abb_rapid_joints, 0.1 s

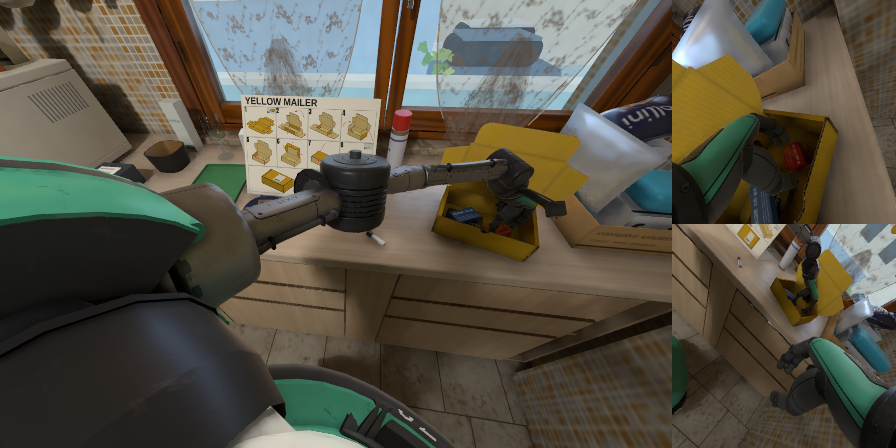R joints 44 116 -56 133 116 -35 -30, 332 -332 149, 0 0 -100, 77 64 0, 34, tips 15 22 125, 24 71 126, 6 71 126, -10 40 67, -22 39 60. L joints 77 -5 -81 35 70 -46 5, 646 -91 51, 0 0 -100, -81 58 0, 47, tips 14 -16 124, 24 -78 125, 6 -78 125, -10 -41 66, -21 -39 60. Torso joints 344. Base. Head 34 46. Camera 83 45 499, 55 39 -74, 56 -83 -2
T_ROB_R: MoveAbsJ [44.1,116.0,-55.8,132.6,116.0,-35.2,-30.3], vmax, fine, tool0;
T_ROB_R: g_MoveTo 34.0;
T_ROB_R: Set_thumb [14.7,22.2,124.6];
T_ROB_R: Set_index [24.0,71.2,125.7];
T_ROB_R: Set_middle [6.2,71.3,125.6];
T_ROB_R: Set_ring [-10.0,39.7,66.5];
T_ROB_R: Set_little [-21.5,38.9,59.5];
T_ROB_L: MoveAbsJ [76.8,-4.8,-81.4,34.8,69.9,-45.8,5.2], vmax, fine, tool0;
T_ROB_L: g_MoveTo 46.6;
T_ROB_L: Set_thumb [14.3,-16.2,124.3];
T_ROB_L: Set_index [24.0,-78.0,125.3];
T_ROB_L: Set_middle [6.4,-77.6,125.3];
T_ROB_L: Set_ring [-10.2,-40.6,65.9];
T_ROB_L: Set_little [-21.1,-39.1,59.7];
Set_torso [343.6];
Set_base [0.0,0.0,0.0];
Set_head [34.1,46.1];

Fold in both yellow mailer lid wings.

T_ROB_R: g_MoveTo 33.8;
T_ROB_R: Set_thumb [14.8,22.1,124.7];
T_ROB_R: Set_ring [-10.0,39.0,67.0];
T_ROB_R: Set_little [-21.4,39.4,59.8];
T_ROB_L: MoveAbsJ [79.0,-1.5,-80.7,41.2,69.1,-49.4,8.4], vmax, fine, tool0;
T_ROB_L: g_MoveTo 29.4;
T_ROB_L: Set_thumb [15.3,-27.2,124.3];
T_ROB_L: Set_index [24.0,-67.0,125.3];
T_ROB_L: Set_middle [6.4,-66.6,125.3];
T_ROB_L: Set_ring [-10.3,-40.8,65.2];
T_ROB_L: Set_little [-20.7,-39.2,59.8];
Set_base [0.0,0.1,0.0];
